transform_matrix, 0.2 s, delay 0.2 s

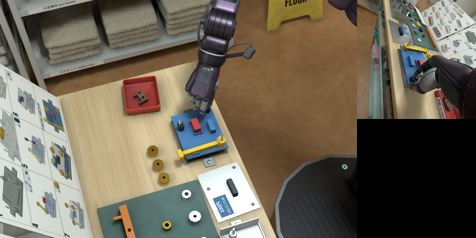R 465 -165 889, -1 0 -100, 72 69 -1, 10, tips 13 24 104, 13 56 105, 6 38 53, -8 36 47, -18 35 43. Base. Camera 766 552 1923, -18 -56 -81, -94 34 -3
matrix: -0.689 0.725 -0.009 0.465 0.725 0.689 -0.001 -0.165 0.005 -0.007 -1.000 0.889; gripper: 0.010; thumb: 0.013 0.024 0.104; index: 0.013 0.056 0.105; middle: 0.006 0.038 0.053; ring: -0.008 0.036 0.047; little: -0.018 0.035 0.043
base: 0.000 0.000 0.000

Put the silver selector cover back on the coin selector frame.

matrix: -0.689 0.725 -0.008 0.465 0.725 0.689 -0.001 -0.165 0.005 -0.007 -1.000 0.895; gripper: 0.016; thumb: 0.013 0.020 0.104; index: 0.013 0.060 0.106; middle: 0.005 0.037 0.062; ring: -0.008 0.034 0.053; little: -0.018 0.033 0.047
